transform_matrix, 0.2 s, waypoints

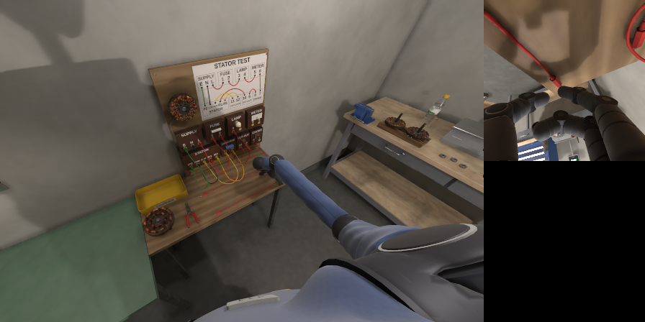R 742 -530 48, 6 -70 -71, 94 -20 29, 1, tips 0 -37 170, 15 -2 169, -15 -25 120. Base. Head -20 45. Camera 132 -35 931, 66 -23 -71, -34 -94 0
matrix: 0.346 0.936 0.064 0.742 0.681 -0.204 -0.703 -0.530 -0.645 0.287 -0.708 0.048; gripper: 0.001; thumb: 0.000 -0.037 0.170; index: 0.015 -0.002 0.169; middle: -0.015 -0.025 0.120
base: 0.000 0.000 0.000
head: -0.342 0.792

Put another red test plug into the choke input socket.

matrix: 0.349 0.936 0.054 0.742 0.673 -0.210 -0.709 -0.531 -0.652 0.284 -0.703 0.030
